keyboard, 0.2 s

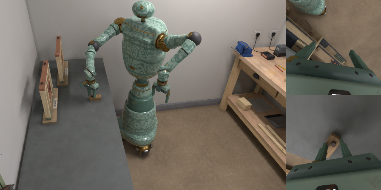R -322 1136 1484, 0 100 0, -85 0 52, 38. L 192 1014 1341, 0 100 0, 75 0 -66, 110. Base. Camera 2021, 4 60 80, 100 -7 0

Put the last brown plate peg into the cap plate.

R> x38
